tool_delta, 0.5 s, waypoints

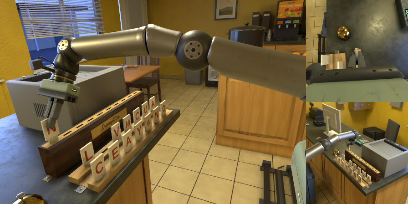R -311 245 528, -29 84 -46, -89 -6 45, 5. Base. Camera 405, -2 35 94, 100 7 0

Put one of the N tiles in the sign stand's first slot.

R492500511500500500495 B500500500
